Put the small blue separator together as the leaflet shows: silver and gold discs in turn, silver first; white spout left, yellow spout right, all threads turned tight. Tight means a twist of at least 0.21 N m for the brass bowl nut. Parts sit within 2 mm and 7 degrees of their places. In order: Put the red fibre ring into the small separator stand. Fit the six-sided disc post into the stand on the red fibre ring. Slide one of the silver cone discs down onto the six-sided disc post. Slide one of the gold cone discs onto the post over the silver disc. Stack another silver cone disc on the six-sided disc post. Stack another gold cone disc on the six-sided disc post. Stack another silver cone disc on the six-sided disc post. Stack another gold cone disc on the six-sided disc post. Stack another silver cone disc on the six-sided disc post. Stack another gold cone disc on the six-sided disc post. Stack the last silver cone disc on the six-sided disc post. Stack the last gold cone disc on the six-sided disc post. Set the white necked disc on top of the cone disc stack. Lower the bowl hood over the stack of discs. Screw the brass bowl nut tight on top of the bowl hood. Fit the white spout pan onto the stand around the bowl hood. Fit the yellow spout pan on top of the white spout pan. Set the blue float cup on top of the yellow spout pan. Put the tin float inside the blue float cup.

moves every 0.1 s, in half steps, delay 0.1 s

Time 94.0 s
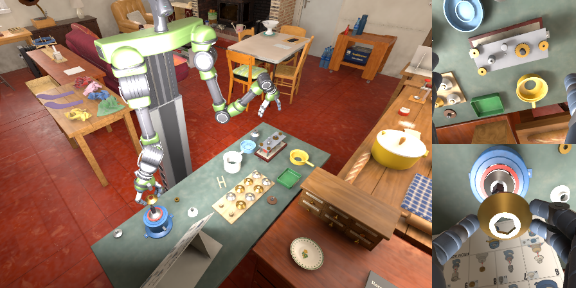C542 R415722403501600500570499572051t500466645i512534646m488534647e402714483 L579705556500600500591500541126t500575645i512426647m488426647e503710560

R496574501
R499544501
R499522501
hold
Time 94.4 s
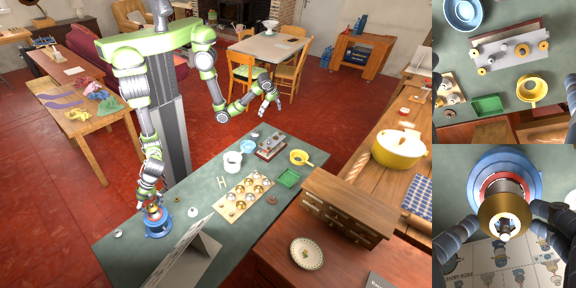C542 R414736402500600500573500568051t500466645i512534646m488534647e400714489 L579705556500600500591500541126t500575645i512426647m488426647e503710560

hold
hold
R499500501
R497502503499498499500
R497506503
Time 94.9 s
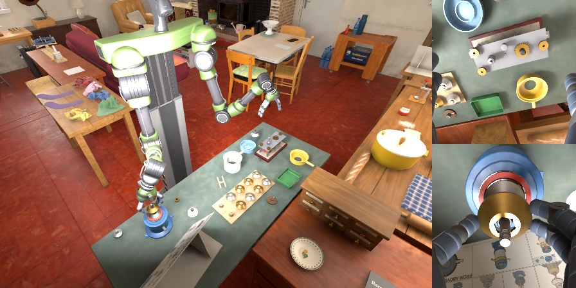C542 R414737402500600500573500569051t500466645i512534646m488534647e400714490 L579705556500600500591500541126t500575645i512426647m488426647e503710560

R497508503500498497500
hold
hold
hold
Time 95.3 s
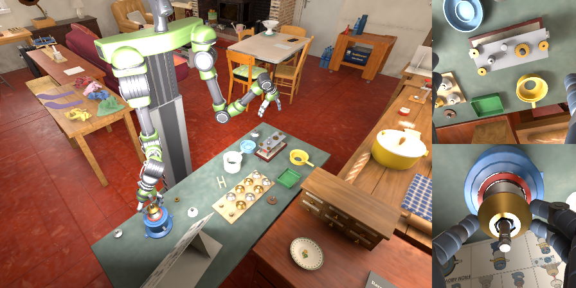C542 R414738402501600499572499569051t500466645i512534646m488534647e399714491 L579705556500600500591500541126t500575645i512426647m488426647e503710560

hold
R499500499
R499500499500498500500
R499502499
R497502500
R497502500500496500500
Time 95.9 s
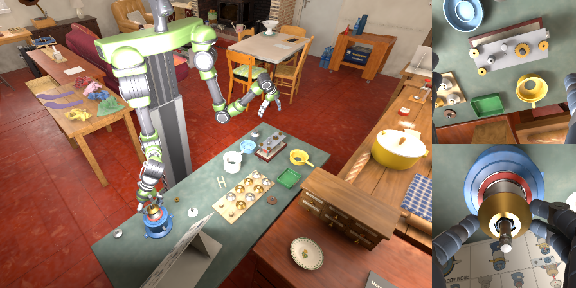C542 R414738402501600500572499570051t500466645i512534646m488534647e399714491 L579705556500600500591500541126t500575645i512426647m488426647e503710560

R499502501500494500500
R499502501500502500500
R499502501500510500500
R497502500
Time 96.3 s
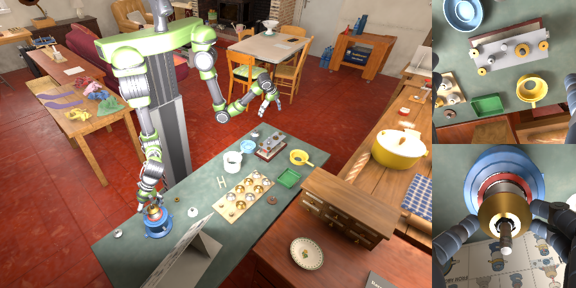C542 R414739402501600500571499570051t500466645i512534646m488534647e399714491 L579705556500600500591500541126t500575645i512426647m488426647e503710560

R497502500500500500500
R499502501
hold
hold
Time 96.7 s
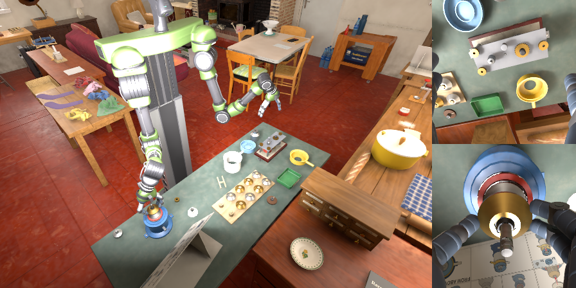C542 R414739402501600500572499569051t500466645i512534646m488534647e399714491 L579705556500600500591500541126t500575645i512426647m488426647e503710560

hold
R499520501
R499540501
R499552501
R499546501t500503500i500498500m500496499
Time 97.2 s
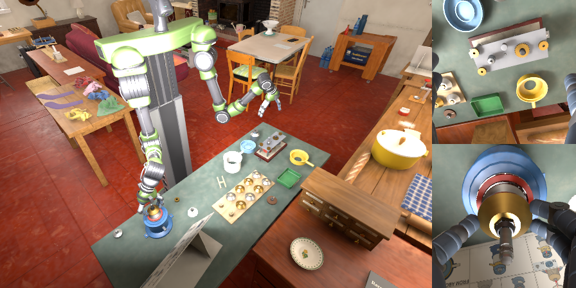C542 R414742402501600500572499570051t500466645i512534646m488534647e399714492 L579705556500600500591500541126t500575645i512426647m488426647e503710560

R499528501t500501500i500499500m500499500
Rt500499500i500501500m500501500
Rt500498500i500502500m500503500
Rt500497500i500504500m500504500
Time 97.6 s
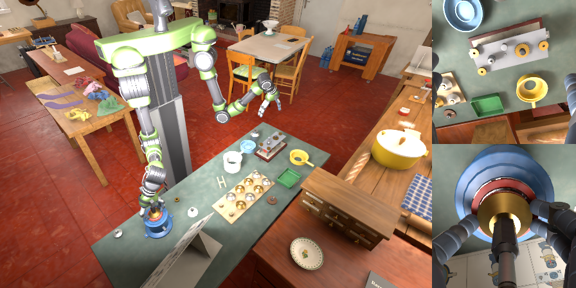C542 R414748402501600500572499570053t500465645i512534646m488535647e398713494 L579705556500600500591500541126t500575645i512426647m488426647e503710560

Rm500503500
R497500500t500498500i500502500
Rt500498500
hold
hold
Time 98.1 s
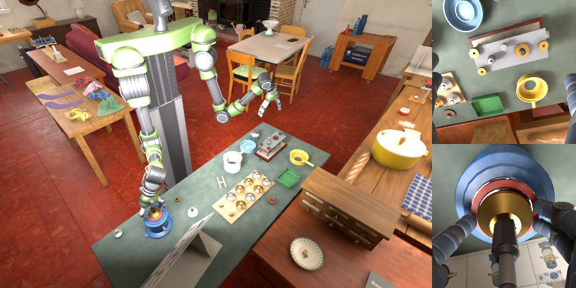C542 R414748402501600500572499570060t500462645i512538646m488538647e398713494 L579705556500600500591500541126t500575645i512426647m488426647e503710560

hold
R499476501
R499454501
R499430501
R500418500
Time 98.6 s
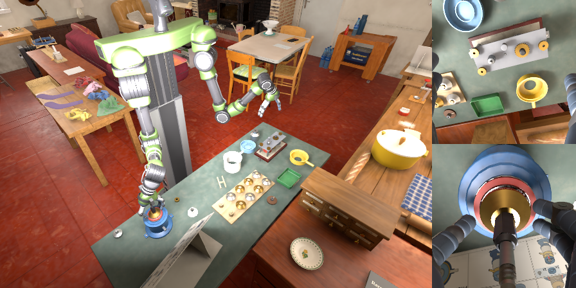C542 R414744402501600500572499570060t500461645i512538646m488538647e399714493 L579705556500600500591500541126t500575645i512426647m488426647e503710560

R506410503500496500500
R516406507500490500500t500498500i500502500m500501500
R544414521500482500500
R577424533500476500500
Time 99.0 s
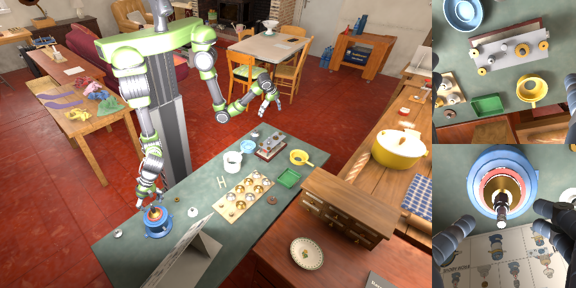C542 R415729403501600499570500572061t500460645i512538646m488539647e400714488 L579705556500600500591500541126t500575645i512426647m488426647e503710560

R605444547501472501500
R621460554500470500500
R627478557500470500500
R629490556501468499500
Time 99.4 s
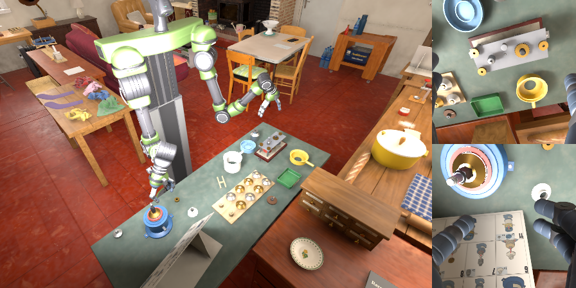C542 R433720410500600499557500582063t500459645i512539646m488539647e403714484 L579705556500600500591500541126t500575645i512426647m488426647e503710560

R629500556501468499500
R629508556501470499500
R629514556501472499500
R628520555501472499500
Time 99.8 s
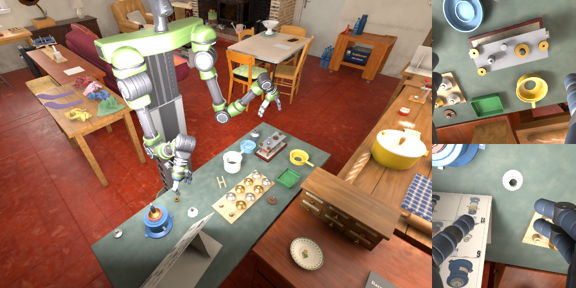C542 R452719418500600499544501590063t500459645i512539646m488539647e407713482 L579705556500600500591500541126t500575645i512426647m488426647e503710560

R628528555501472499500
R627534554501472499500
R625542552501474499500
R622548552501474499500
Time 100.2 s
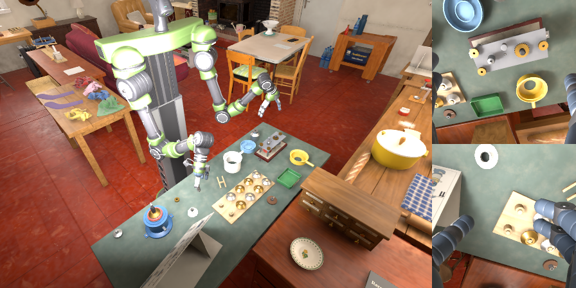C542 R476724428500600500526500596063t500459645i512539646m488539647e414712480 L579705556500600500591500541126t500575645i512426647m488426647e503710560

R618558551500474497500
R614566550499472499500
R605580547500472497500
R598590543501470499500
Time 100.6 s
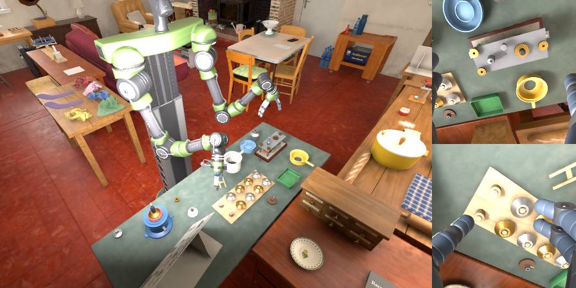C542 R496734437499600499511501599063t500459645i512539646m488539647e422711480 L579705556500600500591500541126t500575645i512426647m488426647e503710560

R581608534501472499500
R563616528501472499500
R537614517500476497500
R517598508500480497500
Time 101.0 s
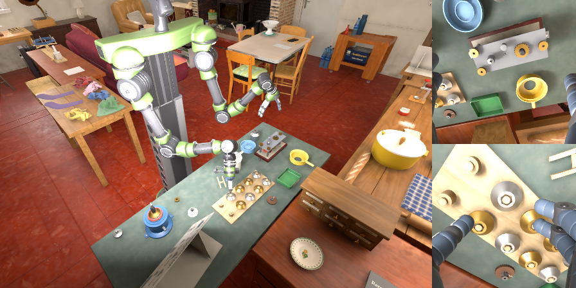C542 R510751443499600500495500600063t500459645i512539646m488539647e427710481 L579705556500600500591500541126t500575645i512426647m488426647e503710560

R503566503500486497500
hold
hold
hold
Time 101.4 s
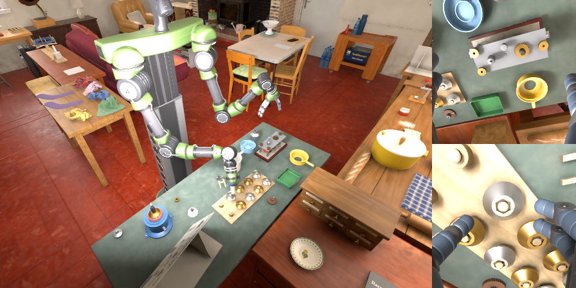C542 R511761444500600500487500599063t500459645i512539646m488539647e425710482 L579705556500600500591500541126t500575645i512426647m488426647e503710560

hold
hold
R497524497
R497546497
R496562499
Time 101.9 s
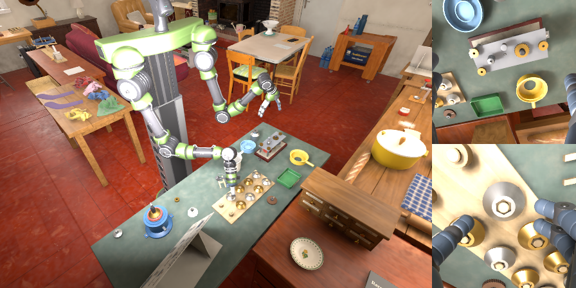C542 R511764443500600500487500599063t500459645i512539646m488539647e425710482 L579705556500600500591500541126t500575645i512426647m488426647e503710560

R497558500
R497540500
hold
hold
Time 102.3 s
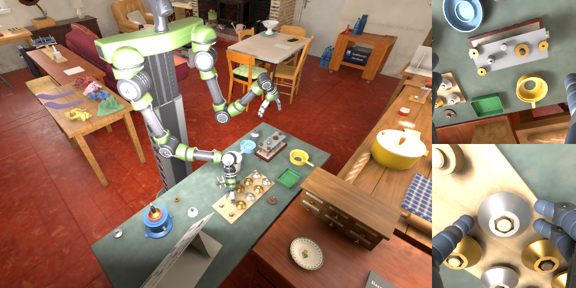C542 R511772443500600500487500599063t500459645i512539646m488539647e425710482 L579705556500600500591500541126t500575645i512426647m488426647e503710560

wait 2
Rt500505500i500495500m500495500
hold
Rt500505500i500495500m500495500
Rt500505500i500495500m500496500
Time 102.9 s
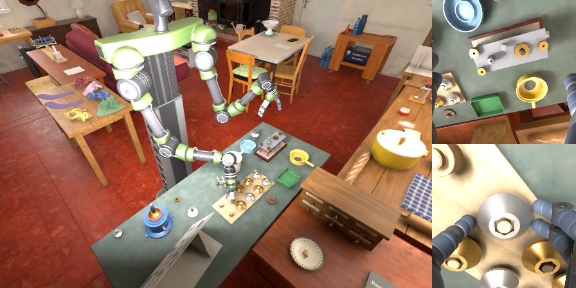C542 R511773443500600500487500599057t500463645i512536646m488536647e425710482 L579705556500600500591500541126t500575645i512426647m488426647e503710560

Rt500503500i500498500
Rt500504500i500497500m500497500
Rt500504499m500497499
Rt500505499i500496499m500496499
hold
Ri500496500
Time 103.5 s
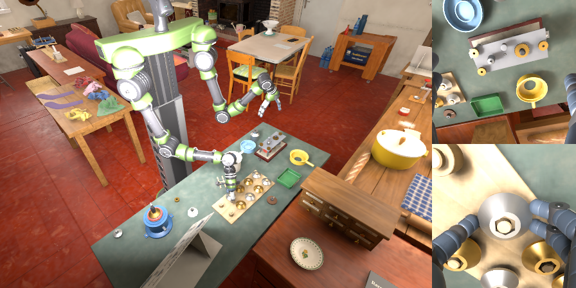C542 R511773443500600500487500599052t500465645i512534646m488534647e425710482 L579705556500600500591500541126t500575645i512426647m488426647e503710560

hold
hold
R497472500
R496444499500502500500
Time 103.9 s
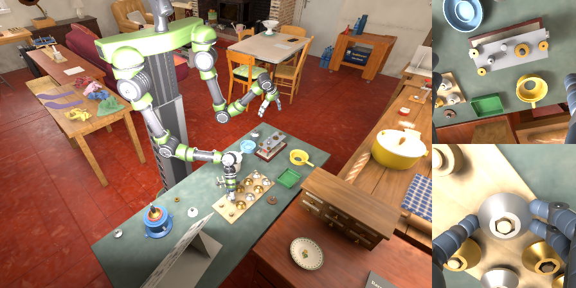C542 R511773443500600500487500599052t500465645i512534647m488534646e425710482 L579705556500600500591500541126t500575645i512426647m488426647e503710560

R480412492500508500500
R460396483500514500500
R436390474500518500500
R418394467500520500500
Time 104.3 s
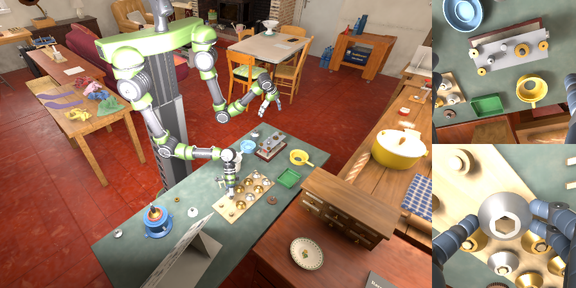C542 R509761442500600500491500600052t500465645i512534647m488534646e424711482 L579705556500600500591500541126t500575645i512426647m488426647e503710560

R406402464501520501500
R399408460501520501500
R396414457500520503500
R392418456499520501500
